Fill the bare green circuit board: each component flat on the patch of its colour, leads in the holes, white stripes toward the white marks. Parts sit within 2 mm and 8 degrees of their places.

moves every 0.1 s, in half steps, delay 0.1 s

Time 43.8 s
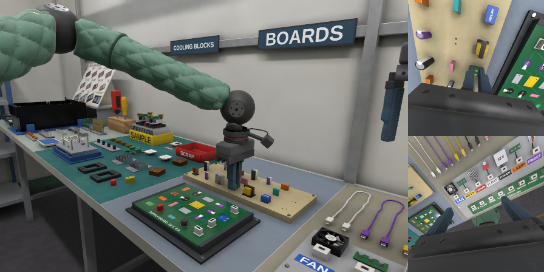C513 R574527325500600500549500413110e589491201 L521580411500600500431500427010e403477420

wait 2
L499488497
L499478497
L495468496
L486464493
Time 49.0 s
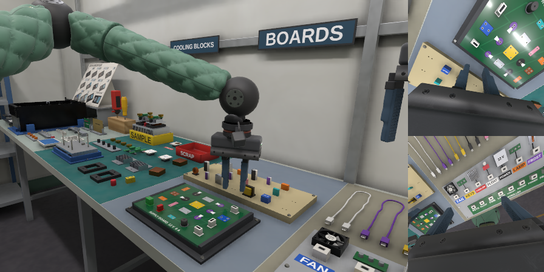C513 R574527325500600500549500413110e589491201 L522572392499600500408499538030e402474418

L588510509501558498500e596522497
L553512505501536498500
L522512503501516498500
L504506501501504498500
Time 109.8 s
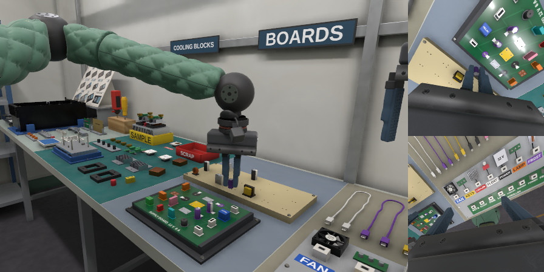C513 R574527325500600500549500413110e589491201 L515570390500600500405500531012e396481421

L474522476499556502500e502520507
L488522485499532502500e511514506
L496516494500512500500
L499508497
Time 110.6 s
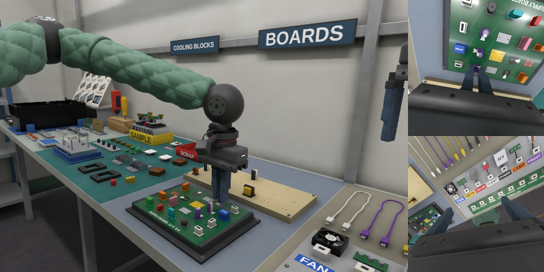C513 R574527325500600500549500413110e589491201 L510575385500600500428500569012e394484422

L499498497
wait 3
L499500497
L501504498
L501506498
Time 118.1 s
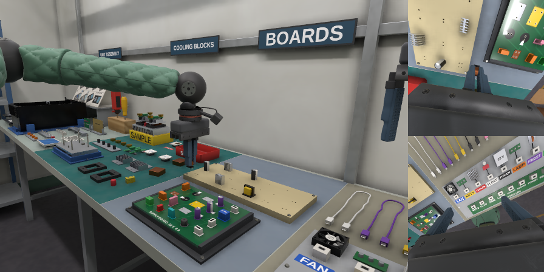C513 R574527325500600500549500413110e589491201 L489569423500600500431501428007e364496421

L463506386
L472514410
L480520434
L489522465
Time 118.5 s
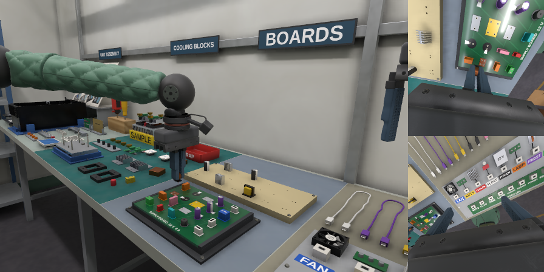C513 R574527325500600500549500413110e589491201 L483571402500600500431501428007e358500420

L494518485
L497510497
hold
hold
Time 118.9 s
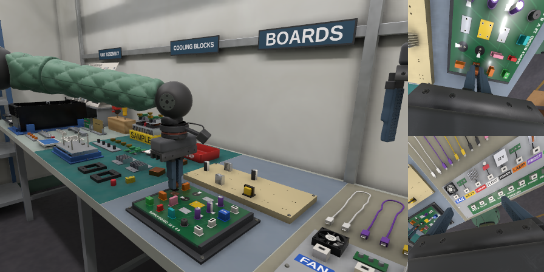C513 R574527325500600500549500413110e589491201 L482575399500600500431500428007e358501420

L499496497
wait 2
L501500498
L499504497
L499506497
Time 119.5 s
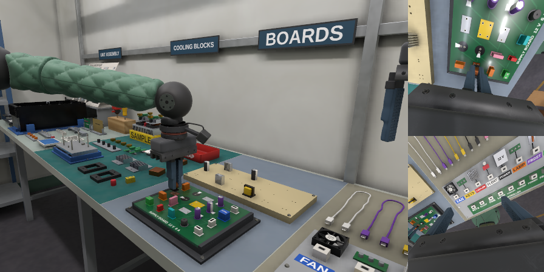C513 R574527325500600500549500413110e589491201 L482575399500600500431500428007e358501420

L499506497
L499506497
L499504497
hold
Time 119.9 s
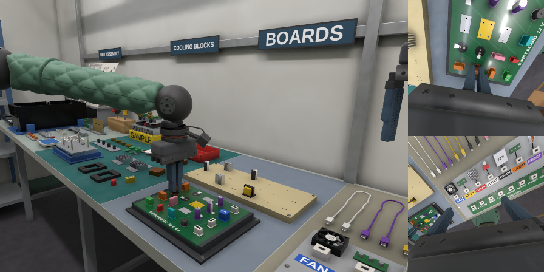C513 R574527325500600500549500413110e589491201 L482577399500600500431500428007e358502420

hold
L499498497500500500510
L499498497500500500508
hold
hold
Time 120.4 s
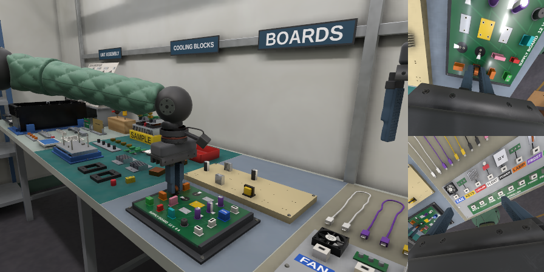C513 R574527325500600500549500413110e589491201 L482578399500600500431500428017e358502420

L499492497
L499484497
L499470497
L501456498e506490500
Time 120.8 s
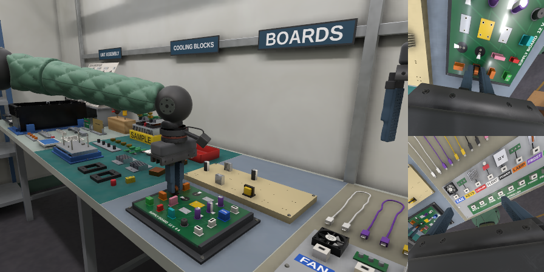C513 R574527325500600500549500413110e589491201 L482577399500600500431500428015e358502420

L513456500e523478501
L530470500e543458504
L559484499502500501515e582434507
L590492501
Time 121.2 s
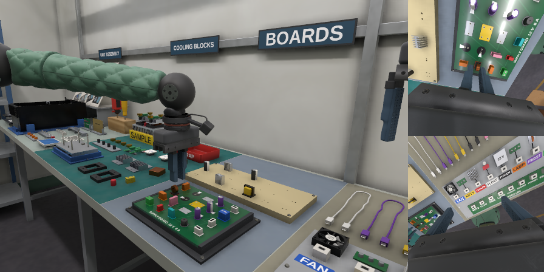C513 R574527325500600500549500413110e589491201 L485569400500600500431500428015e361498420

L611496502500500500500
L621496503
L621498503e643450496
L619498505e638466492
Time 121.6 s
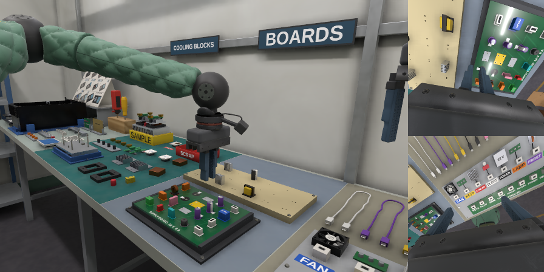C513 R574527325500600500549500413110e589491201 L506569401499600500431499428015e385482421

L601504503e619482492
L573510502
L546512501
L519510500
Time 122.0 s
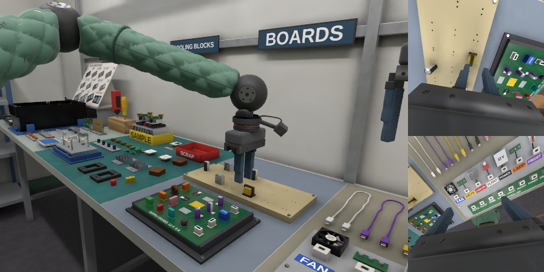C513 R574527325500600500549500413110e589491201 L527571402499600500431499428030e407476419

L505506498
hold
L499498497
hold
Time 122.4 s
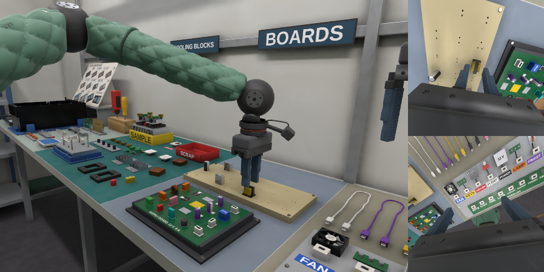C513 R574527325500600500549500413110e589491201 L530573402500600500431500428030e411476419

hold
hold
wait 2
L498496499
hold
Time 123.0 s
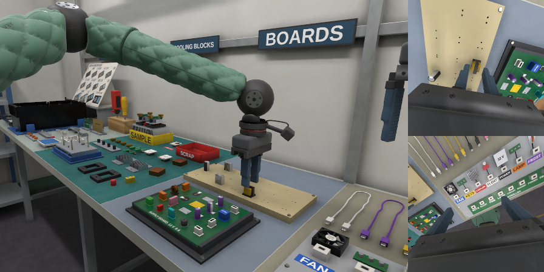C513 R574527325500600500549500413110e589491201 L530573402500600500431500428030e410476419

hold
hold
L499504497
L499512497
L499520497
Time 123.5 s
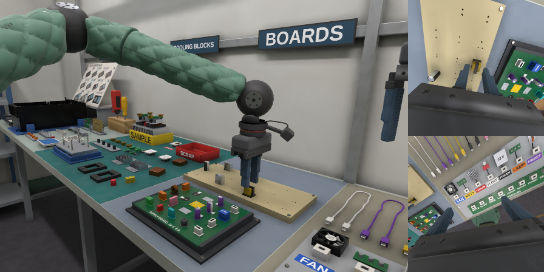C513 R574527325500600500549500413110e589491201 L530574402500600500431500428030e410476419

L499520497
L499516497
L499510497
hold
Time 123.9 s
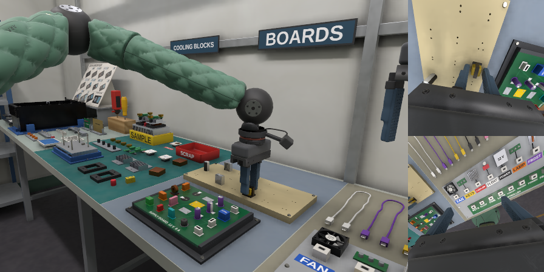C513 R574527325500600500549500413110e589491201 L530578402500600500431500428030e412478419

L499498497
L499496497500500500470
hold
hold
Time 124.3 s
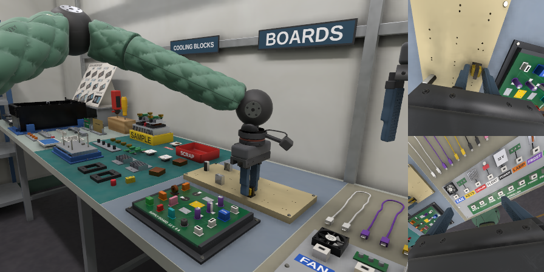C513 R574527325500600500549500413110e589491201 L529579402500600500431500428024e412478419

hold
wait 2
L499488497
L499478497
L497462497
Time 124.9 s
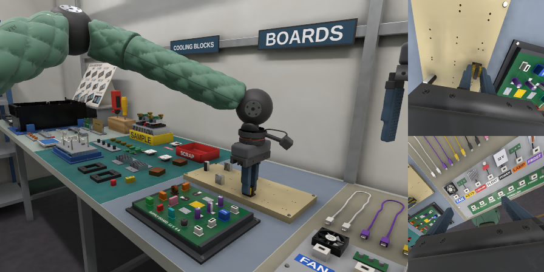C513 R574527325500600500549500413110e589491201 L529578402500600500431500428019e412478419

L492454493
L472460484
L446472471
L419486460e438516508
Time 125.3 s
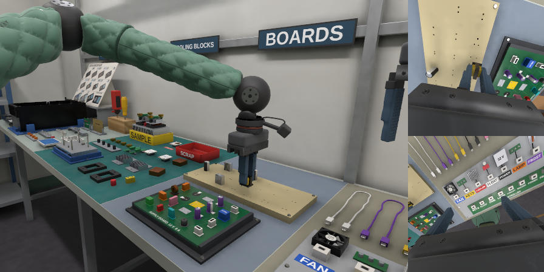C513 R574527325500600500549500413110e589491201 L526571400500600500431500428019e408475419

L400494451e425524510
L393502447e421530509
L401504449e426530506
L421512458e447530505
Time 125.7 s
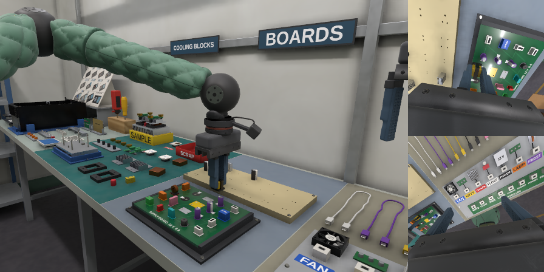C513 R573527325500600500549500413110e589491201 L506570390501600500431500428019e390479420

L446516471
L472516484
L488514492
L497508497
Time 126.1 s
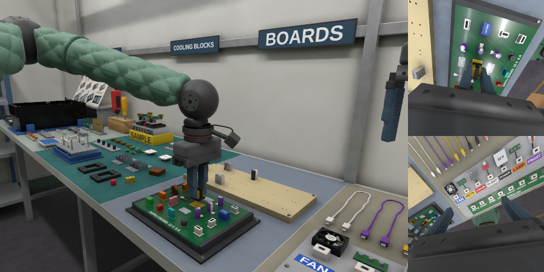C513 R574527325500600500549500413110e589491201 L496574386500600500431500428019e380484421

hold
hold
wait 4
L501498498
hold
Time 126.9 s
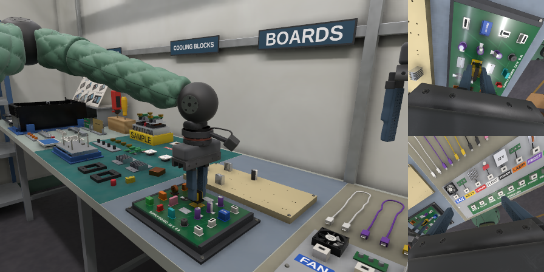C513 R574527325500600500549500413110e589491201 L496575386500600500431500428019e380485421

hold
hold
L499500497
L499504497
L499506497
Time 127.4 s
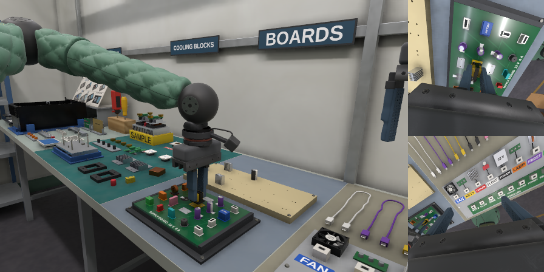C513 R574527325500600500549500413110e589491201 L496575386500600500431500428019e380485421

L499506497
L499504497
L499504497
hold
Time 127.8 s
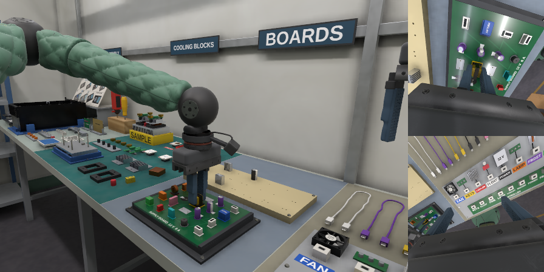C513 R574527325500600500549500413110e589491201 L496577386500600500431500428019e381485421

hold
L499498497500500500510
L499498497500500500508
hold
hold
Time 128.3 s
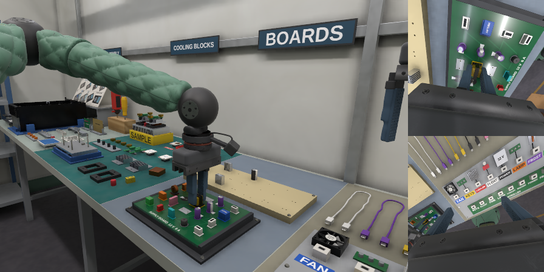C513 R574527325500600500549500413110e589491201 L496577386500600500431500428027e381485421

hold
L499488497
L499478497
L501464498
L501456503
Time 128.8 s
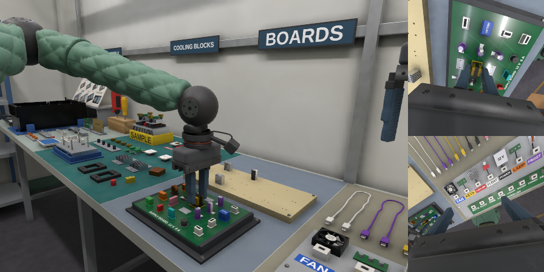C513 R574527325500600500549500413110e589491201 L496576386500600500431500428027e380485421

L508466520
L519482543500500500497e516502503
L533494570e528504505
L544498593e537498504
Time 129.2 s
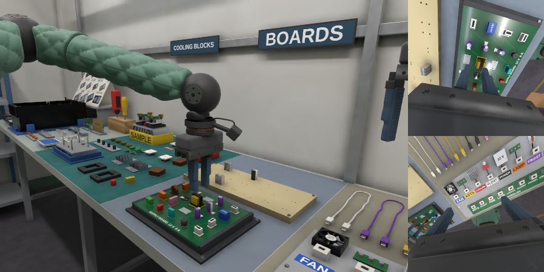C513 R574527325500600500549500413110e589491201 L498570390500600500431500428024e379483421

L550498606e547496504
L549498605
L537504584
L527506558
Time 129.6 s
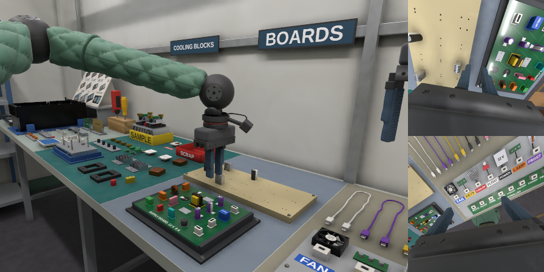C513 R574527325500600500549500413110e589491201 L508570411500600499431499428024e385483421

L513508530
L505504510
L500502500
hold
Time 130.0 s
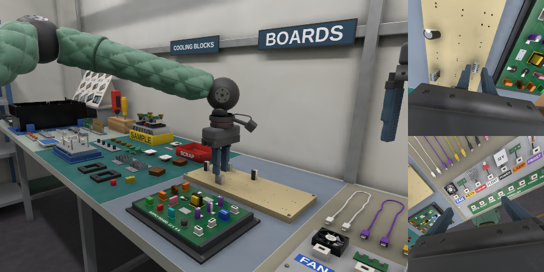C513 R574527325500600500549500413110e589491201 L512572420500600499431499428024e389483421

L499498496
hold
hold
hold
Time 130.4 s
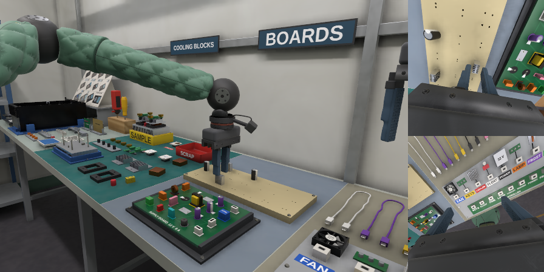C513 R574527325500600500549500413110e589491201 L512573419500600500431500428024e389483422

L499504497
L499510497
L499516497
L499518497
L499514497
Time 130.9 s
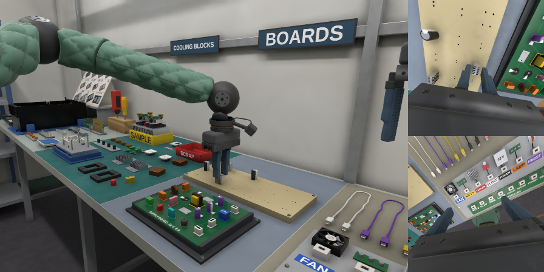C513 R574527325500600500549500413110e589491201 L512575419500600500431500428024e390484422

L499508497
hold
hold
L498496499500500500476
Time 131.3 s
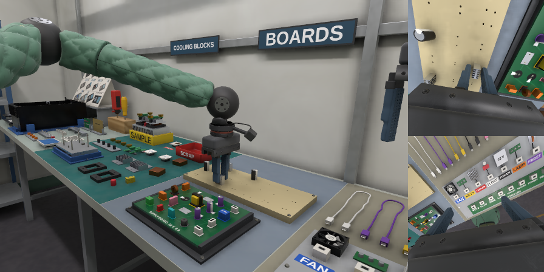C513 R574527325500600500549500413110e589491201 L512578419500600500431500428024e390484422

hold
hold
hold
hold
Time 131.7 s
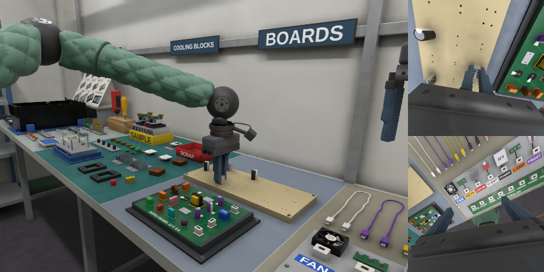C513 R574527325500600500549500413110e589491201 L512578420500600500431500428013e390485422

hold
L499488497
L499476496
L496454492
L491438484e495490496
L476440458e484494497
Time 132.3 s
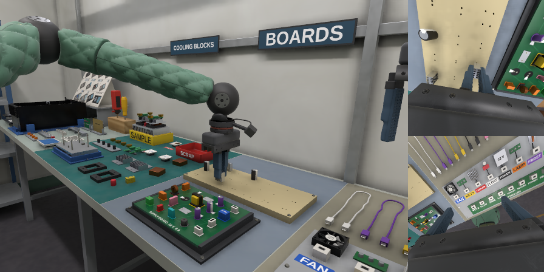C513 R574527325500600500549500413110e589491201 L512574419500600500431500428013e389483422

L463454428e475500498
L449476402
L441492389
L435500381
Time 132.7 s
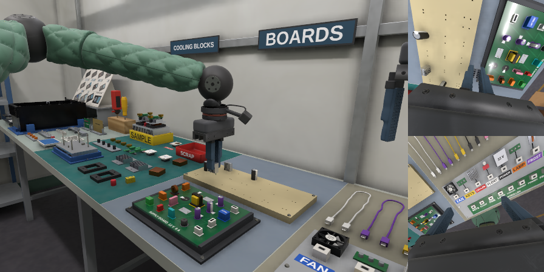C513 R574527325500600500549500413110e589491201 L505565407500600500431500428013e381483421

L438504384
L447518402e491510501
L461532428e502514505
L476536458
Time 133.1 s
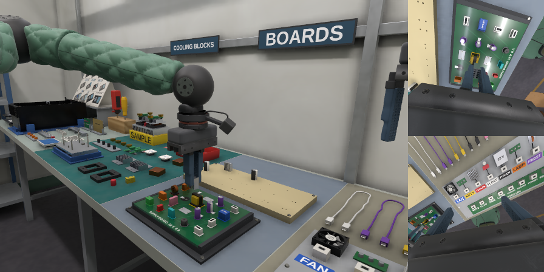C513 R574527325500600500549500413110e589491201 L493567384500600500431501428013e374484420

L491530482500500500500
L498518493
L499508496
L499500497
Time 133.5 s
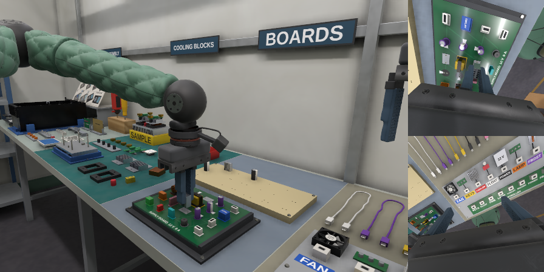C513 R574527325500600500549500413110e589491201 L490574379500600500431500428013e375486421

hold
hold
hold
L499500497
L499504497
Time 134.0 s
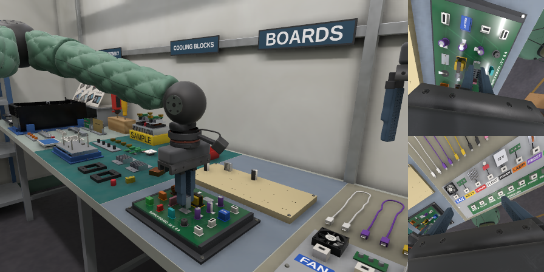C513 R574527325500600500549500413110e589491201 L490574379500600500431500428013e375486421

L499506497
L499506497
L499506497
L501504498
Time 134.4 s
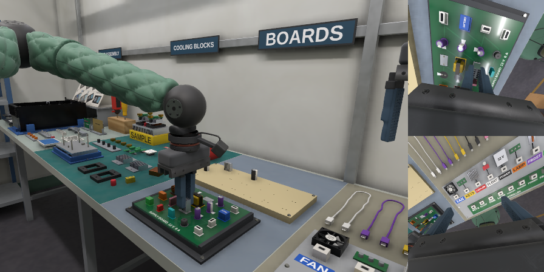C513 R574527325500600500549500413110e589491201 L490576379500600500431500428013e376487421

hold
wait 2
L499498497500500500510
L499498497500500500508
hold
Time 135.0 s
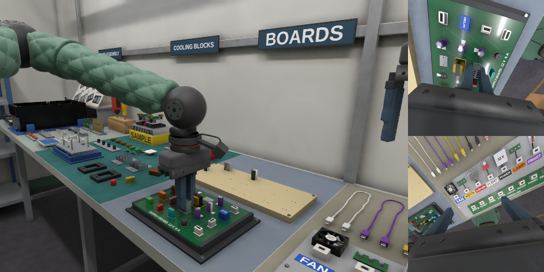C513 R574527325500600500549500413110e589491201 L490577379500600500431500428013e376487421

hold
L499492497
L499484497
L499472497
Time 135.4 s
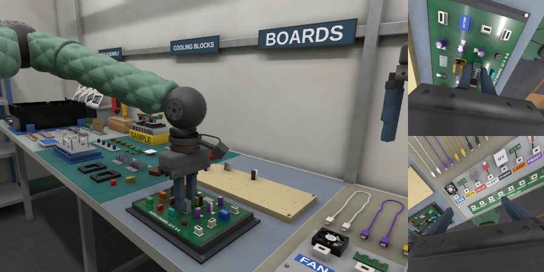C513 R574527325500600500549500413110e589491201 L490577379500600500431500428021e376487421

L498456499
L503454510
L512466527
L524484553500500500503e518498502
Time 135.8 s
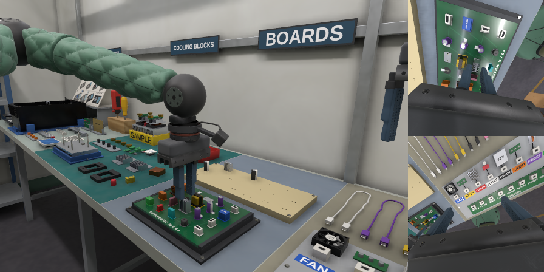C513 R574527325500600500549500413110e589491201 L490569379500600500431500428021e374485420

L538494581e526502505
L546496600e534500505
L549496610e539494505
L547496609e549492504
